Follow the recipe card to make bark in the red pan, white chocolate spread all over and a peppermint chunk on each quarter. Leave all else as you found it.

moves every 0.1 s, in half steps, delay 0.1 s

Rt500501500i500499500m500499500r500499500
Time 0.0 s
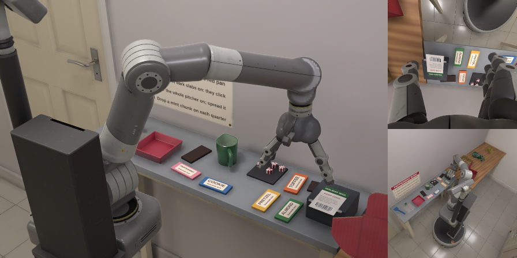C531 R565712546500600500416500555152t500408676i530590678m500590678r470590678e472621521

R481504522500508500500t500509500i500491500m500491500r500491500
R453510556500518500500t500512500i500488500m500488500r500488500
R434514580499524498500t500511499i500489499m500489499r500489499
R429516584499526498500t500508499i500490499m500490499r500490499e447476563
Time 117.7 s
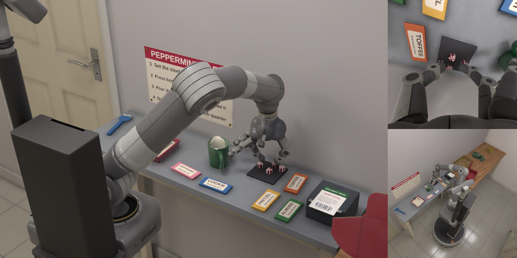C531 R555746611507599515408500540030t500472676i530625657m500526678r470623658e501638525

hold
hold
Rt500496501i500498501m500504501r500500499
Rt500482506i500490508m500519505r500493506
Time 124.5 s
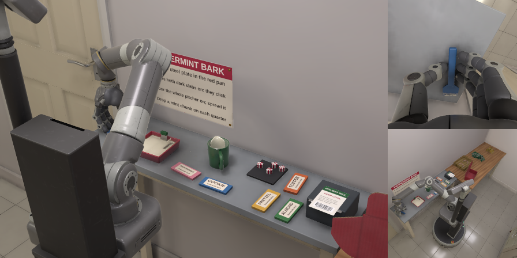C531 R413758696498600501408498539020t500476676i530521678m500519678r470519678e465657617

Rt500505500m500494499r500494499
Rt500499500i500495500m500498499r500494499
Ri500499500r500500499
Rt500510496i500496498m500494498r500495498
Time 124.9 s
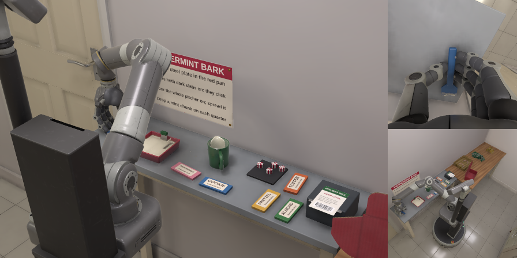C531 R413758696498600501408498538015t500477676i530517678m500516678r470515678e465657617

Rt500521491i500492496m500489496r500491496
Rt500528488i500488495m500486495r500486495
Rm500486495
Rt500525489
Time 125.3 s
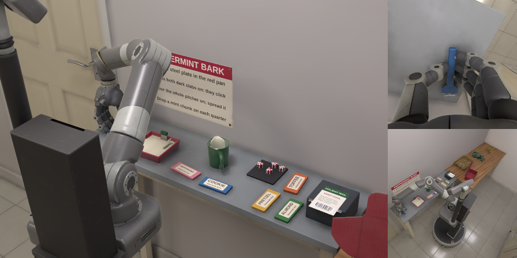C531 R413758696498600501408498539012t500480675i530516677m500515678r470515678e465657617

Rr500486494
Ri500487495
hold
R500498500
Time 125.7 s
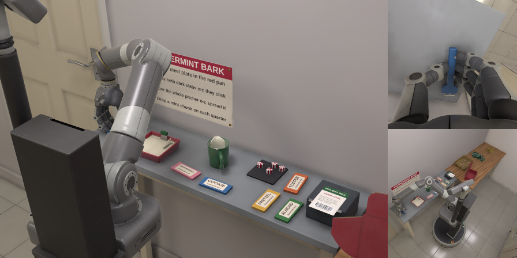C531 R413758696498600501408498539012t500480675i530516677m500515678r470514678e465657617

R500482500
R501462497500502500500
R502454495498508501500
R504456492493516503500
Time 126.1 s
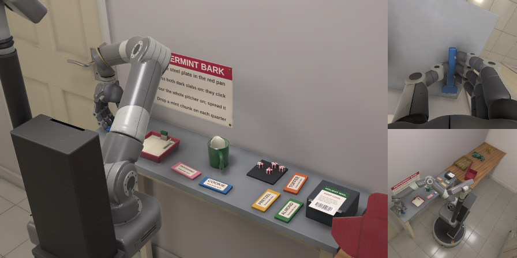C531 R413753696497600501408497540012t500480675i530516677m500515678r470514678e465655616

R505460490489524504500
R506462487488528507500
R504464483486530509500e512498493
R506464483486532509500e516498492
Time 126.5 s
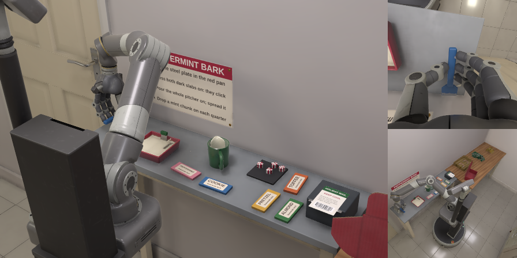C531 R414744693492599493418497557012t500480675i530516677m500515678r470514678e465652613

R506466483486532509500
R506466483487532511500
R511468483490532512500
R515472482490532512500
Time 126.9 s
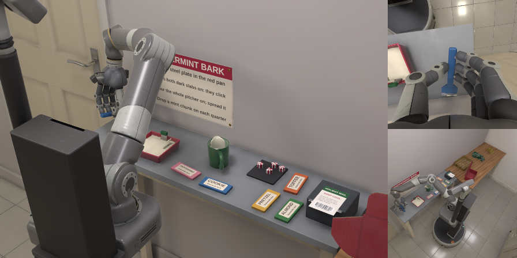C531 R415737689482598487435498576012t500480675i530516677m500515678r470514678e468651611

R514474480490532514500
R516478479490530514500
R520480480492530514500
R521484477492532514500
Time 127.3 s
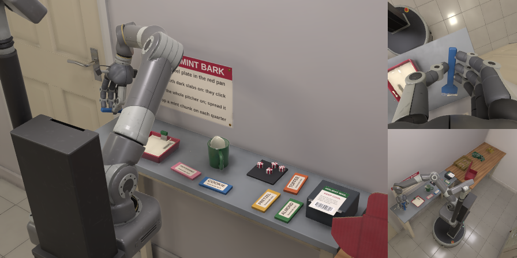C531 R418732685470595486452498588012t500480675i530516677m500515678r470514678e475647605

R523488476493532515500
R528490477496532517500e547490455
R531492475496532517500
R533496475497530516500
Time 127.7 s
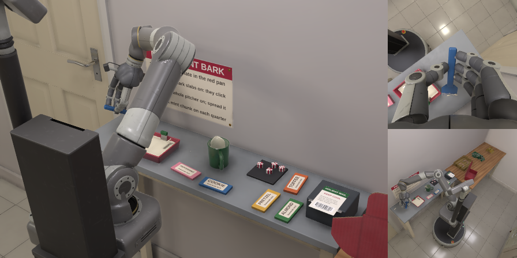C531 R424728680455589492479498598012t500480675i530516677m500515678r470514678e483644595

R533500475497530516500
R533500475497532516500
R535500474500532517500
R535500474502530516500
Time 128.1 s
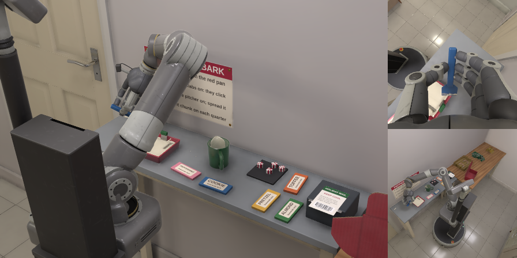C531 R431728674444583504504498600012t500480675i530516677m500515678r470514678e492641582

R537500478502530516500
R536502482502532516500
R537502486504532516500
R538500488506532515500
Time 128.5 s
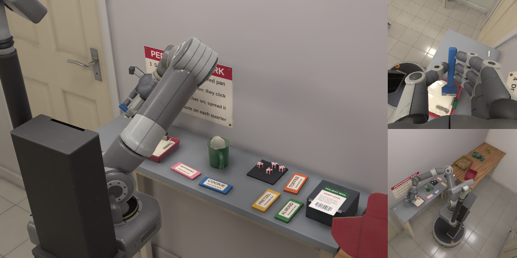C531 R439728670437575520528498596012t500480675i530516677m500515678r470514678e498639568

R539500490506532515500
R538502494505530513500
R531502497504524511500
R523502500505520509500
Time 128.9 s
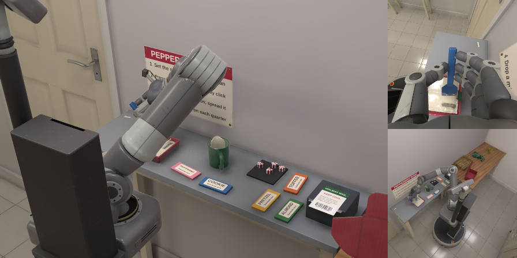C531 R447728669437567538550499586012t500480675i530516677m500515678r470514678e503640555

R515500499504512505500
hold
hold
hold
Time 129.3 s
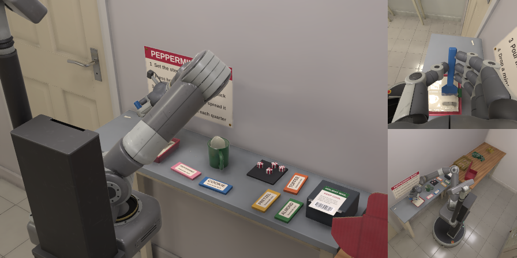C531 R450728669438565544557498582012t500480675i530516677m500515678r470514678e505641550

hold
hold
hold
hold
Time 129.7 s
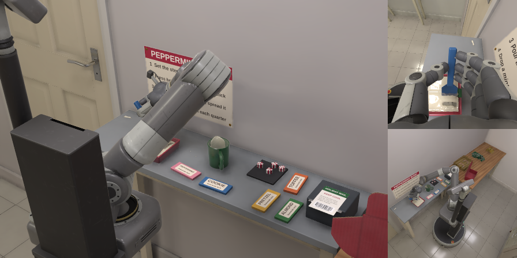C531 R450728669438565544556498583012t500480675i530516677m500515678r470514678e505641550

hold
hold
hold
hold
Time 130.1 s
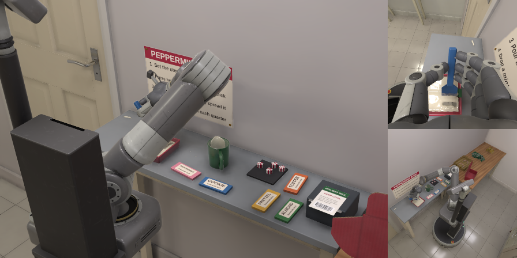C531 R450728669438565544556498583012t500480675i530516677m500515678r470514678e505641550

hold
hold
Rt500524489m500485494
R500504500
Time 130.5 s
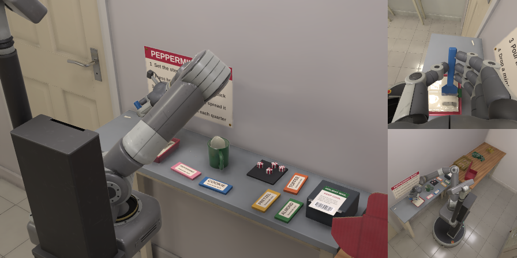C531 R450728669438565544556498583012t500480675i530516677m500515678r470514678e505641550

R502516499502502499500
R503528497504502499500
R507528495506502498500
R510522492
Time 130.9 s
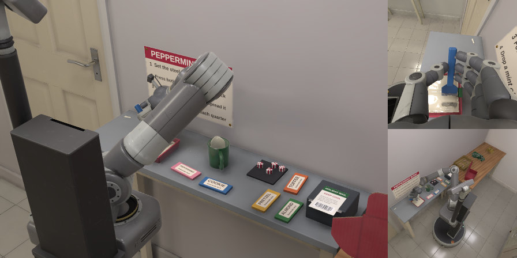C531 R450733668438564546557497582012t500480675i530516677m500515678r470514678e507642550

R514510491
R516502492e508508486
R515500490
R517498489
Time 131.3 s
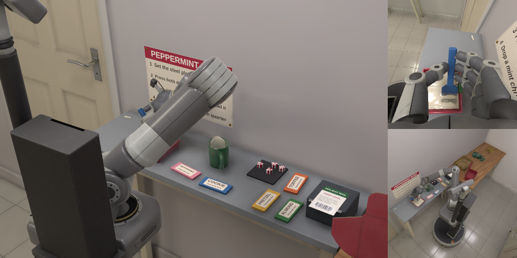C531 R453735666439564547558495582012t500480675i530516677m500515678r470514678e509645548

R517496489
R514494491
R509488495
R499480498
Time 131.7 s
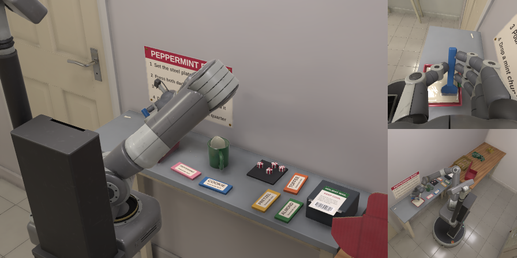C531 R456734664439564547558495582012t500480675i530516677m500515678r470514678e510645545

R483474506
R474476512
R482486509
hold
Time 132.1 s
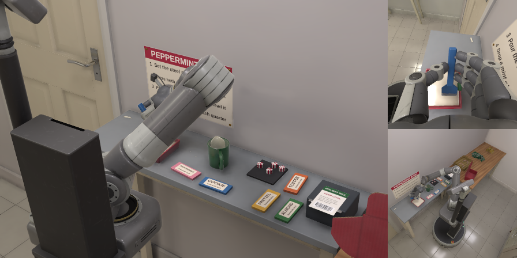C531 R453729666439564546557495582012t500480675i530516677m500515678r470514678e507642545

hold
hold
hold
hold
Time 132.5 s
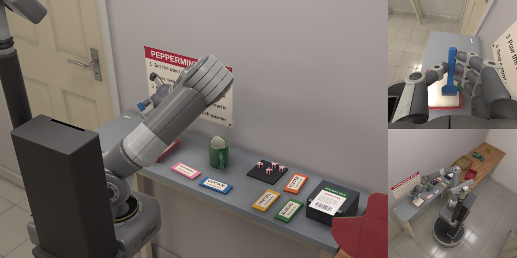C531 R453729666439564547557495582012t500480675i530516677m500515678r470514678e507642545

hold
R489486500499492496500
R477472502495484493500
R465478503493474488500
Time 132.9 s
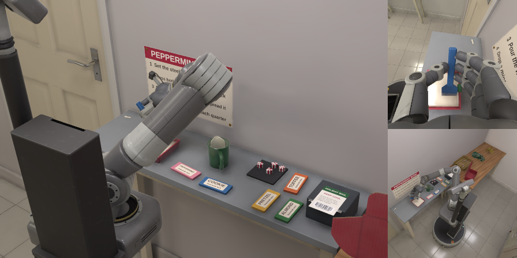C531 R451726666438565544554495584012t500480675i530516677m500515678r470514678e506641546

R457492505493468486500
R455498511493468486500
R456500512494468485500
R458498518496466484500
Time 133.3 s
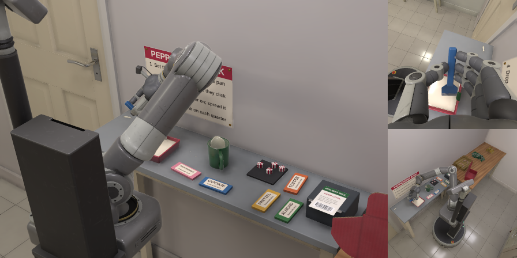C531 R442725667437574525532495594012t500480675i530516677m500515678r470514678e500638557

R460498524496466484500
R461498527496468482500
R460498530497468482500
R460498530500468483500
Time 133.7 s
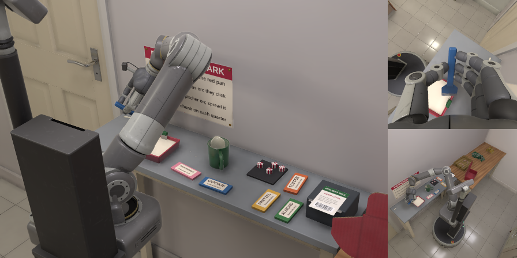C531 R433725672443582507506496600012t500480675i530516677m500515678r470514678e495638573

R463500531501468485500
R464502529503468484500
R466504528504468482500
R467508527504466482500
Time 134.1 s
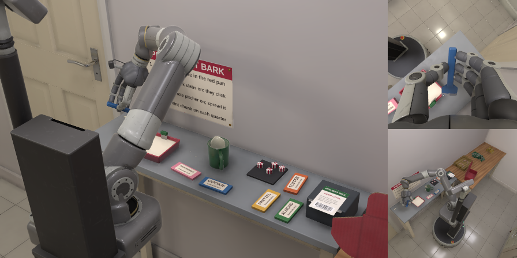C531 R425725678454588494480496598012t500480675i530516677m500515678r470514678e487642588

R469512526504466483500
R473516525505468485500
R477518524507468485500
R479522523510468486500t500523490r500485494
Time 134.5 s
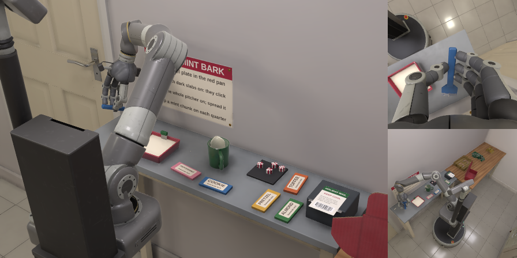C531 R420728683466593487458497591012t500480675i530516677m500515678r470514678e478646601

R482528522510468486500
R486532520510468486500
R488534519512468487500e478516526
R490536519512466487500e482516522
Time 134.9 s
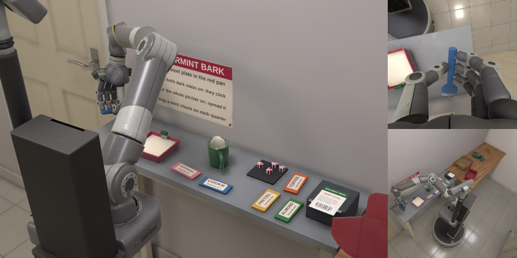C531 R416735689481597487434497575012t500480675i530516677m500515678r470514678e470649609

R492538518513466489500
R492540518513468489500
R494542517515468490500
R494542517516468492500
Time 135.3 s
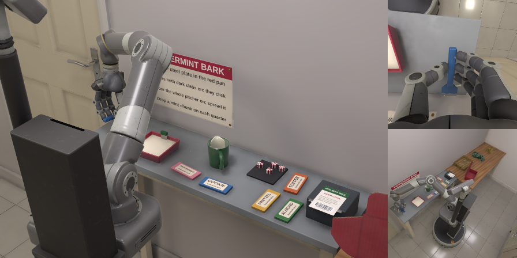C531 R414744693493599493417498555012t500480675i530516677m500515678r470514678e466653613

R494542513514470493500
R496544508509480495500
R499546503
R501536504502500499500
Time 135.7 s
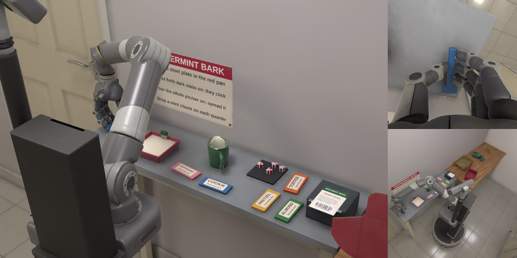C531 R413754696498600500408498539012t500480675i530516677m500515678r470514678e465655616

R501522502t500518493i500490496m500488495r500489495
R499508498t500506498i500497499m500496499r500496499
Rt500499500i500501500m500501500r500501500
Rt500498500i500502500m500502500r500502500
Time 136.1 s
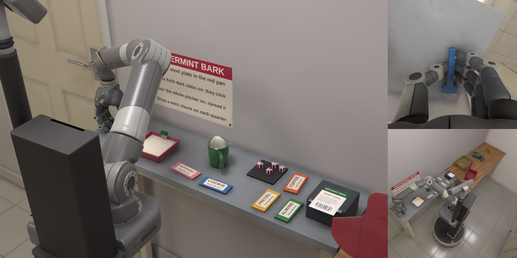C531 R413758696498600501408498539013t500479675i530516677m500515678r470515678e465657617

Rt500497500i500503500m500503500r500503500
Rt500496500i500504500m500504500r500504500
Rt500494500i500505500m500508500r500508500
Rt500494500i500505500m500506500
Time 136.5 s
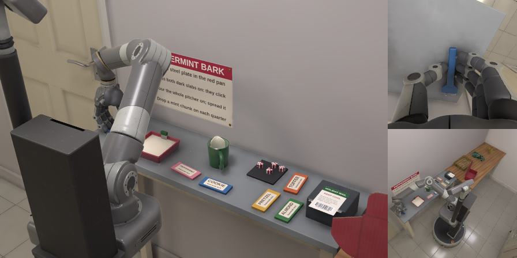C531 R413758696498600501408498539020t500476675i530520678m500519678r470519678e465657617

Rt500494500
Rt500495500
hold
Rt500498501
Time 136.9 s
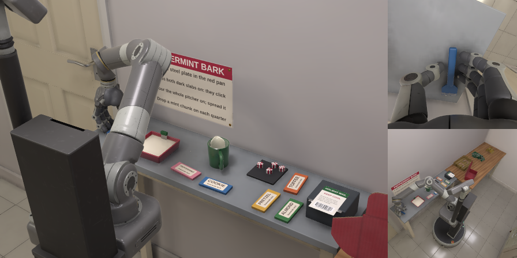C531 R413758696498600501408498539032t500470675i530524678m500524678r470524678e465657617

hold
Rt500500501
hold
R500498500t500501500
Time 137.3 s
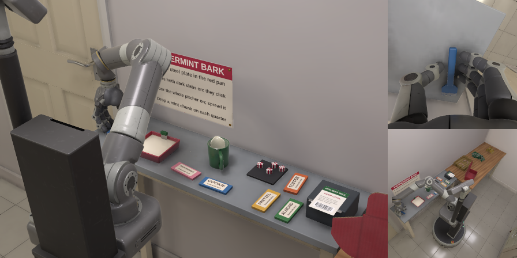C531 R413758696498600501408498539032t500469676i530524678m500524678r470525678e465657617

R502484499
R505466496t500503500e507488489
R517454489t500504500
R529456485
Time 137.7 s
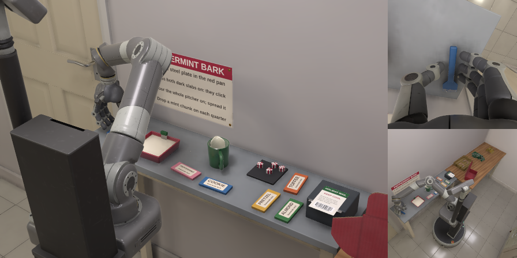C531 R414753696498600501408498539031t500471676i530524678m500524678r470525678e465655616

R519472489
hold
hold
hold
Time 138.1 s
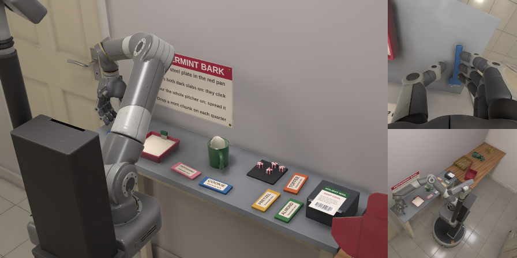C531 R417748694498600501408498539028t500473676i530524678m500524678r470525678e468651612

Ri500501501r500501500
R502500499t500491504i500515504m500510503r500514503
Rt500469507i500546505m500531506r500546504
Rt500448504i500574493m500552503r500575493
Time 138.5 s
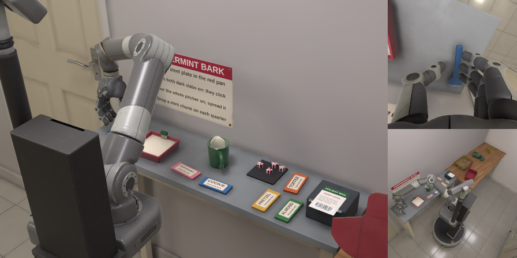C531 R418748694498600501408498539038t500469678i530533681m500530680r470533680e468652612

Rt500444497i500579477m500552497r500579478
Rt500463494i500555475m500536494r500555475
Rt500477493m500518495
Rt500490495i500510492r500511491
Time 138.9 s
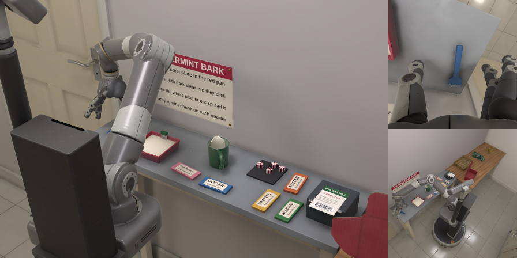C531 R418748694498600501408498539149t500414679i530619662m500587680r470618662e468652612

hold
R503494497t500503499i500502498m500497500r500502498
R520470486t500511499m500488499
R540444476502500499500t500511500
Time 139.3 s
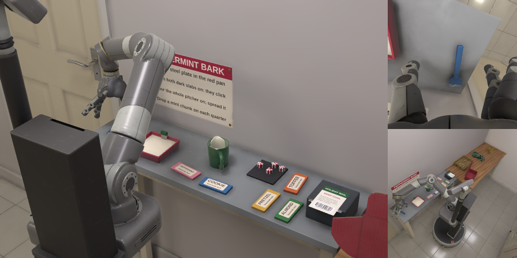C531 R418747693498600501408498539152t500410676i530624657m500588679r470625657e468651611

R551432470504500499500t500510499m500490499
R550432468t500508500m500489500e522458445
R549434471t500507500m500488500e521464447
R551434470499500498500t500506500m500488500e514464446
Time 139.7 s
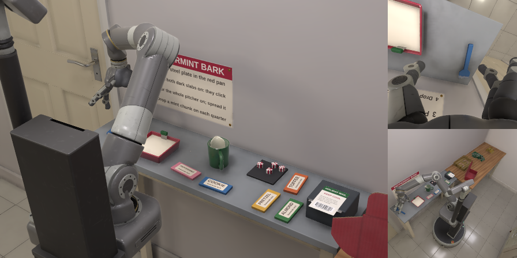C531 R429733687499600503408498539125t500423676i530625657m500572678r470625657e472642600

R552436468501500497500t500507500m500488500
R554440467t500507499m500488500
R561448464502500499500t500508499m500488500
R566456460t500508499m500488500
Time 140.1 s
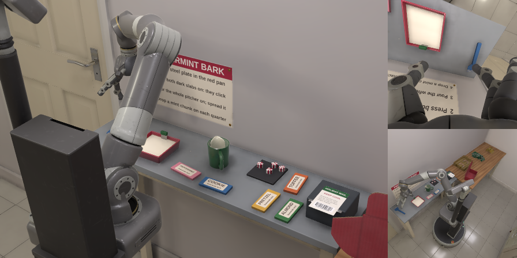C531 R441719680500600505408498538102t500431676i530625657m500557678r470625657e475633587

R570464459499500498500t500509500m500488500
R572476458501500497500t500509500m500488500e508478441
R574486457t500510500m500488500e510482441
R575492455t500510500m500488500e507484444
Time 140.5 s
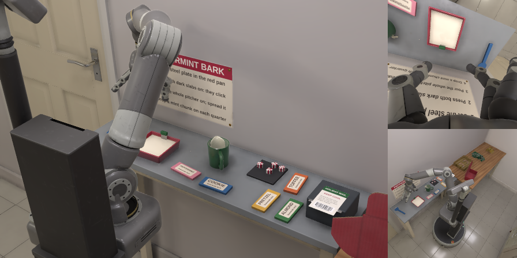C531 R457712670501600507408498538079t500441676i530625657m500542678r470625657e476627572

R575496455499502498500t500510500m500488500e503486445
R575500455501502497500t500512500m500489500e501488446
R577500454t500512500m500495500
R577500454501500497500t500512500m500496500
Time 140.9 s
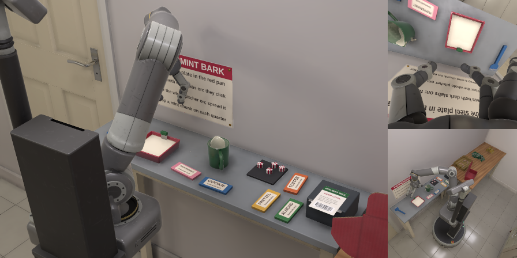C531 R474711660502600508408498539053t500453676i530625657m500529678r470625657e477624559

R576500457t500512500
R575500455t500512500
R577500454502500499500t500502499m500496499
R577500454t500509498i500495504m500484495r500495504e511500460
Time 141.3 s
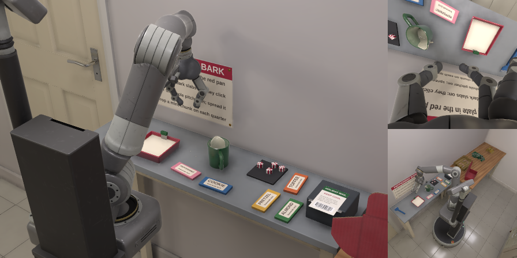C531 R489711651502600509408499539039t500465676i530625657m500526678r470625657e477622549

R575500455501500497500t500505500i500501500m500501500r500500501e512504463
R576502457t500504500i500501499m500505501e511504466
R575502455501502497500t500500501m500505501e511504468
R575502455t500501501m500503501r500501499e511506468
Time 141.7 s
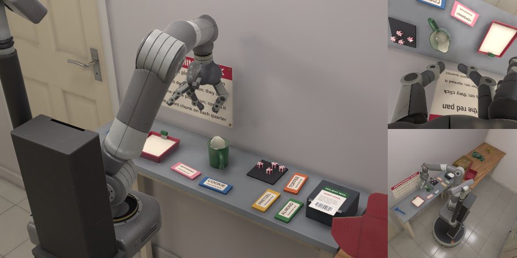C531 R508711640503599511408499538030t500471675i530624657m500524677r470624657e479622540

R575510455502500499500
R574518457m500502501
R572528458501500497500t500501500
R568536460
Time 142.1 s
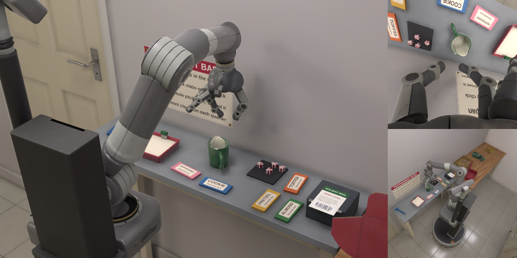C531 R525714630504599512408499538031t500471676i530624657m500526678r470625657e483625533

R563544462501502497500
R559552465503500497500
R556560466
R552564468502500499500
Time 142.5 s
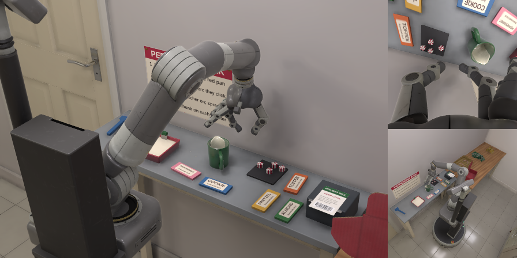C531 R539725621505599514408500538031t500471676i530624657m500526678r470625657e490629528

R551564470503502497500
R551562470e535530480
R545554472
R538548477502500499500
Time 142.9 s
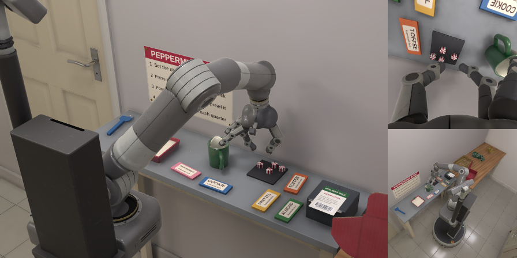C531 R550739615506599515408500539031t500471676i530624657m500526678r470625657e498635525

R526534484
R515520490
R507510495
hold
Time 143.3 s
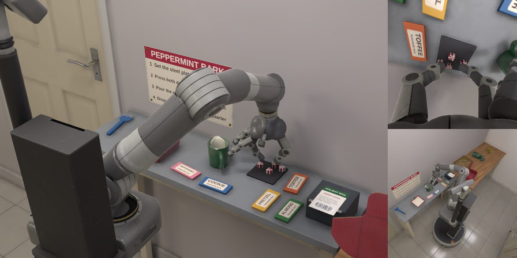C531 R555746611506599516408499539031t500471676i530624657m500526678r470625657e503640523

R500500500
hold
hold
R500524500
